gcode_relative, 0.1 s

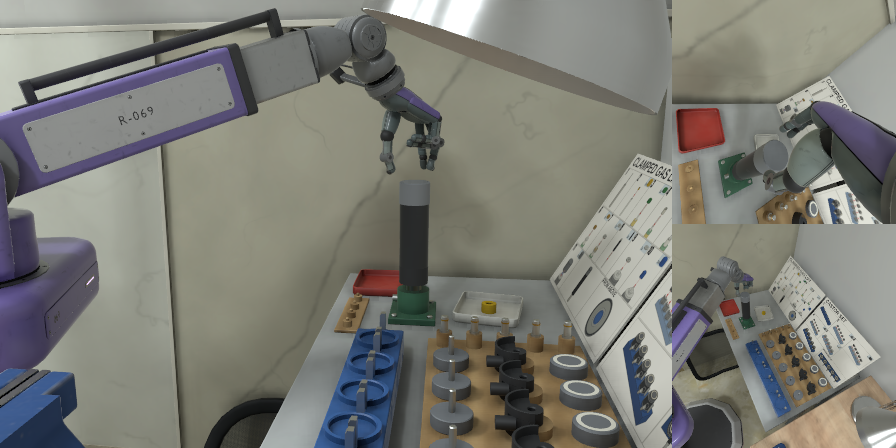R 646 277 262, 0 0 -100, 90 43 0, 62, tips 15 9 122, 24 86 123, 6 86 123, -8 31 79, -18 32 70. Camera 409 -803 392, 10 97 -21, 99 -10 -1

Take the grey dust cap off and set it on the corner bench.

G91 G1 X2.0 Y-2.1 Z-6.0 A0.0 B0.0 C0.0 S62.4
